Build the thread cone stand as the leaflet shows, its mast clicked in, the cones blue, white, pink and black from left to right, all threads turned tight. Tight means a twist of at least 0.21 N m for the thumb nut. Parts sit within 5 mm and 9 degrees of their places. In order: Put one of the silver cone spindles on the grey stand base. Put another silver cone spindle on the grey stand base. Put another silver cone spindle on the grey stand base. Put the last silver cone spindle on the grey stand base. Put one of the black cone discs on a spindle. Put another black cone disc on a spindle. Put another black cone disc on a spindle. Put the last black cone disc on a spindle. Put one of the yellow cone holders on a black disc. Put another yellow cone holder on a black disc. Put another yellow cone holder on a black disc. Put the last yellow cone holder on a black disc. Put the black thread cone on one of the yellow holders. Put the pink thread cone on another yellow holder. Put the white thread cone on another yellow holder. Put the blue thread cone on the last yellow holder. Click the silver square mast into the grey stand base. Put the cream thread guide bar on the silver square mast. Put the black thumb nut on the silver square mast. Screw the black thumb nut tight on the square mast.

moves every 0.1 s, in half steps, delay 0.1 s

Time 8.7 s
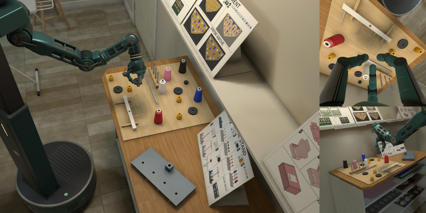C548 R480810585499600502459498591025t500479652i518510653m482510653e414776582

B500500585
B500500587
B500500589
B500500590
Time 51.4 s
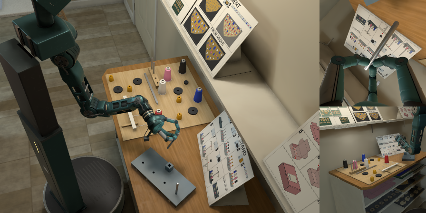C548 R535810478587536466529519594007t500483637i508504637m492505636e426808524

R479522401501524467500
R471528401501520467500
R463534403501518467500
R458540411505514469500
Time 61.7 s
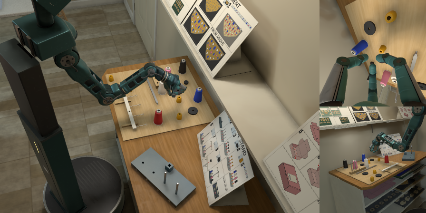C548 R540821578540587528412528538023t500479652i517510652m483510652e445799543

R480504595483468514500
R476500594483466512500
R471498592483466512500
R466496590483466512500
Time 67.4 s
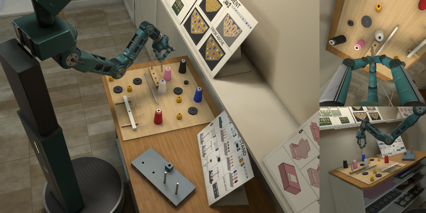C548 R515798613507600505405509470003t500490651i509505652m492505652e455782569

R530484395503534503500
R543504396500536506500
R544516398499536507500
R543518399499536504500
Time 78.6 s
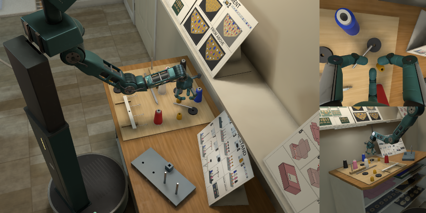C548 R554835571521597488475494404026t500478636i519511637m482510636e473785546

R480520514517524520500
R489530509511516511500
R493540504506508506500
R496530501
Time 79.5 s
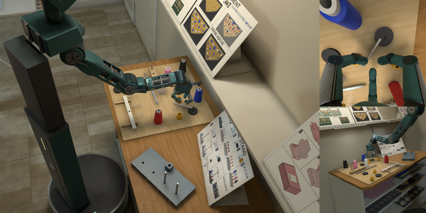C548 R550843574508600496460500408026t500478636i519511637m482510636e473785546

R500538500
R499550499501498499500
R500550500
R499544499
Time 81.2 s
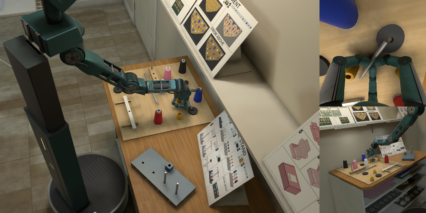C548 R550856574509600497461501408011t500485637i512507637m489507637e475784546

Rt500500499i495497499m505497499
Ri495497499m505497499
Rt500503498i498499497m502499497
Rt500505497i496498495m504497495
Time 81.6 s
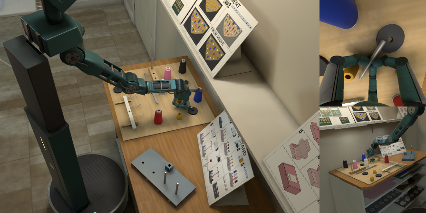C548 R549856574509600497461501408007t500482637i507504637m493504638e475784546

Ri496498496
hold
hold
hold
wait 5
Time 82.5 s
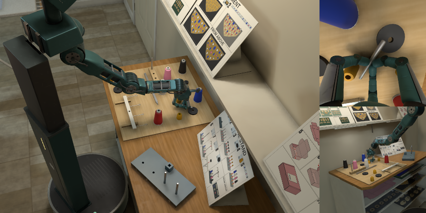C548 R550856574509600497461501408006t500483636i507504636m492504637e475784546

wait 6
R500492500
R500484500
R500480500
R499480499
R500480500
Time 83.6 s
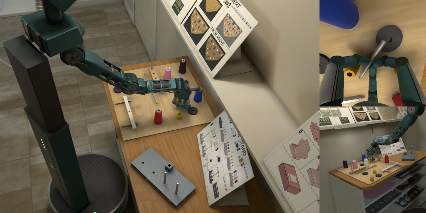C548 R550854574509600497461501408006t500483636i507504636m492504637e474785545

R500478500
R500470500
R500462500
R500456500
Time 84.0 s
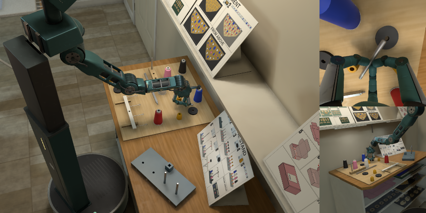C548 R549849574509600497461501408006t500483636i507504636m492504637e473785545

R500460500
R500474500
hold
hold
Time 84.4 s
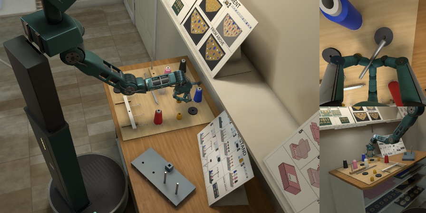C548 R550842574509600497461501408006t500483636i507504636m492504637e473786545

hold
R504496482500502494500
R509492459503502486500
R515486431504502476500
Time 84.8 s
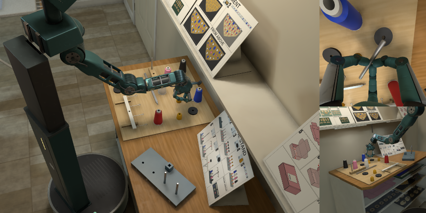C548 R550841573511599497461501408006t500483636i507504636m492504637e472786545

R519480412505502469500
R514474399504504465500
R506470397502504463500
R497464400498504462500
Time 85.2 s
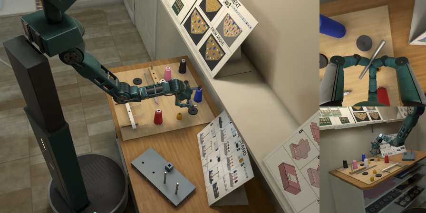C548 R554836553534594500460514409006t500483636i507504636m492504637e461796533

R490458401497506463500
R483454405494506463500
R476450410492506465500
R466444414490508465500
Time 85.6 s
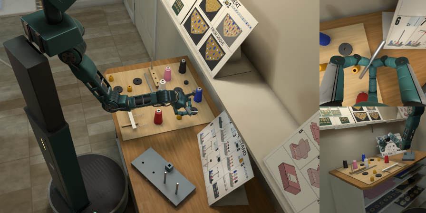C548 R552827533558581496462522410006t500483636i507504636m492504637e448803527

R461438417490510465500
R454436424487510465500
R450436428485508466500
R450440431484508468500
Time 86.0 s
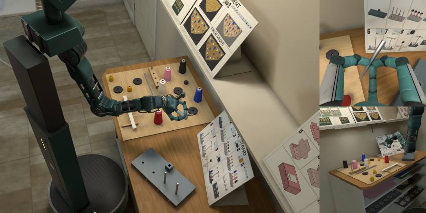C548 R546815518574566487462525411006t500483636i507504636m492504637e437806526

R455452434481508468500
R469484431480506469500
R481516428480506469500
R482534421478510471500
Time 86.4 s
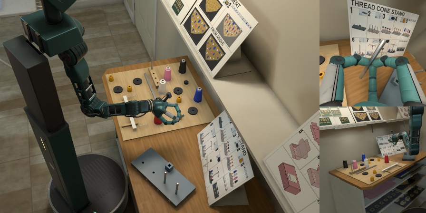C548 R536806501587542476464521409006t500483636i507504636m492504637e424809527

R476540418477514472500
R466540417477520475500
R458540417477524478500
R450540420479526482500
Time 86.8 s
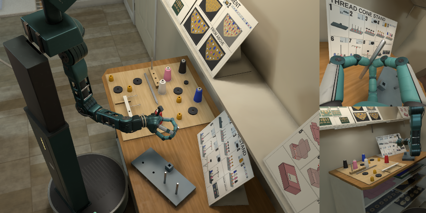C548 R532812486590522463459516410006t500483636i507504636m492504637e419809529

R442540422480530486500
R435542426481532490500
R433544432480534495500
R433548440483532497500
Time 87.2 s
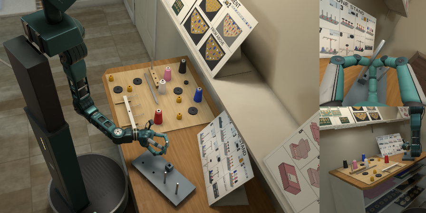C548 R520821469582506444443509418006t500483636i507504636m492504637e415810532

R439550448484530499500
R460552467490520499500
R483546486
R497528497
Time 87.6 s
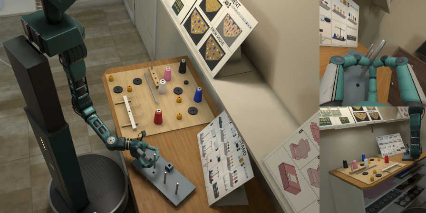C548 R507832458569498428428502431006t500483636i507504636m492504637e414810533

hold
hold
hold
hold
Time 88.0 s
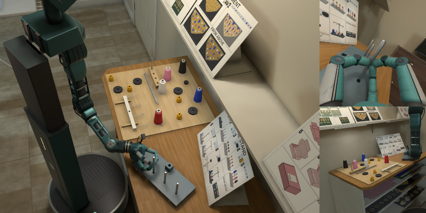C548 R507834457569498428428502431006t500483636i507504636m492504637e415810532

hold
R501502499
R503506497503500503500
R504508496
R503508497
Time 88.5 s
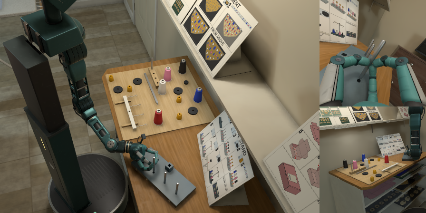C548 R507835457569499428428502431006t500483636i507504636m492504637e415810532

R501510499501500501500
R500512500
R500512500
R500512500
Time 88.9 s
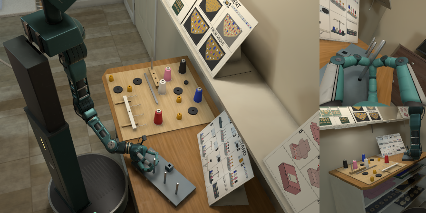C548 R508837457569500428428502431006t500483636i507504636m492504637e416810531

R500512500
R499514501
R500500500
hold
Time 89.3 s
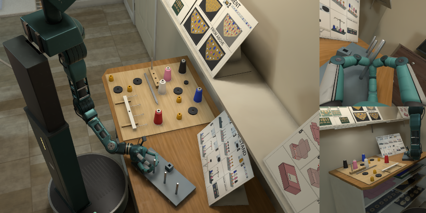C548 R508839457569500428428502431006t500483636i507504636m493504637e416809531

hold
hold
hold
hold
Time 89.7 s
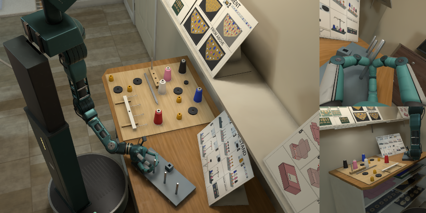C548 R508839457569501428428502431006t500483636i507504636m493504637e416810531

R497486500499500499500
R497476500
R499480501
R499492501
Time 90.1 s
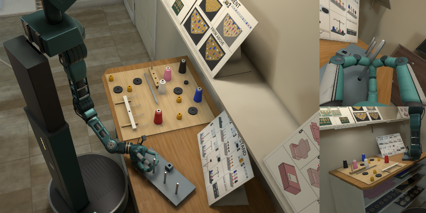C548 R508836457569500428428502431006t500483636i507504636m493504637e415810532

R500498500
hold
hold
hold
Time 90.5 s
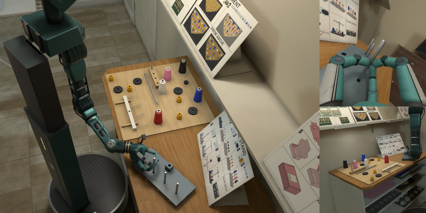C548 R507835457569500428428502431006t500483636i507504636m493504637e415810532

R500502500
R500506500
R500510500
R500512500
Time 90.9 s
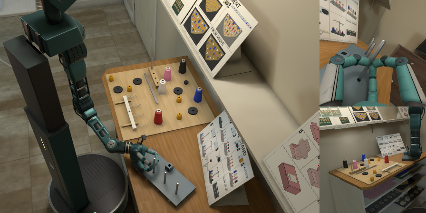C548 R508836457569500428428502431006t500483636i507504636m493504637e415810532

R500512500
R500510500
R500510500
R500512500
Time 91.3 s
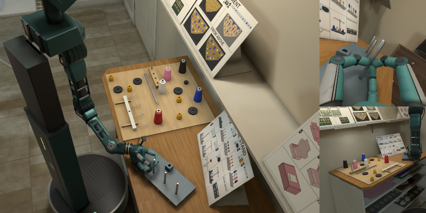C548 R508839457569500428428502431006t500483636i507504636m493504637e416810531

R500500500
hold
hold
hold
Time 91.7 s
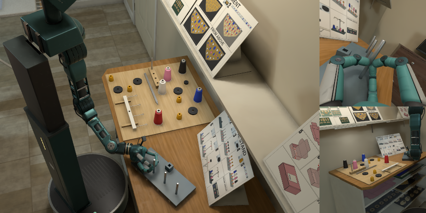C548 R508839457569500428428502431006t500483636i507504636m493504637e416810531

hold
hold
R500486500
R500476500
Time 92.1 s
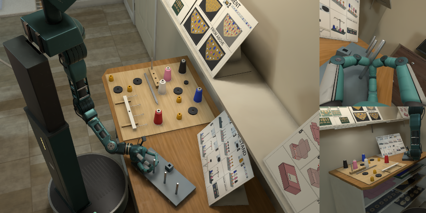C548 R508838457569500428428502431006t500483636i507504636m493504637e416810531

R500480500
hold
R500498500
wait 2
R500504500
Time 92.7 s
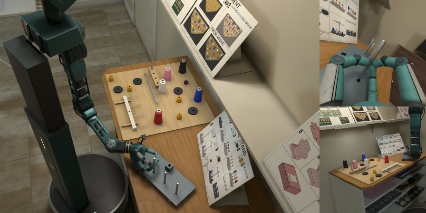C548 R508835457569500428428502431006t500483636i507504636m493504637e415810532

R500510500
R500512500
R500510500
R500510500
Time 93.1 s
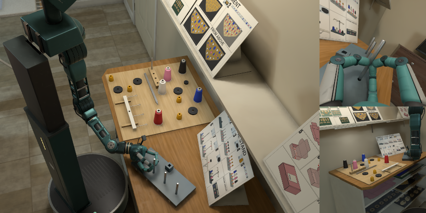C548 R508837457569500428428502431006t500483636i507504636m493504637e416810531

R500512500
R500512500
R500512500
R500500500
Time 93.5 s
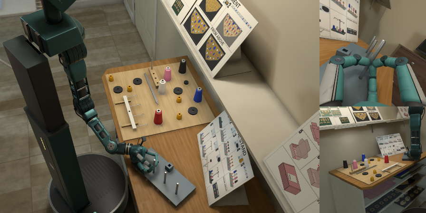C548 R508839457569500428428502431006t500483636i507504636m493504637e416809531

hold
hold
hold
hold
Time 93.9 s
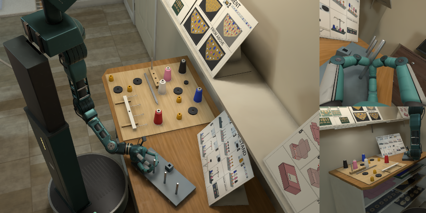C548 R508839457569500428428502431006t500483636i507504636m493504637e416810531

hold
R500486500
R500476500500500497500
R500480500
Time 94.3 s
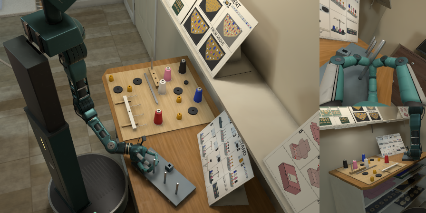C548 R508836457569500428428502431006t500483636i507504636m493504637e416810532

R499492501
hold
hold
hold
R501504499
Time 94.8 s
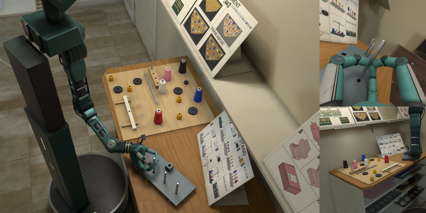C548 R507835457569499428428503431006t500483636i507504636m493504637e415810532

R501506499500500503500
R500508500
R500506500
R500506500
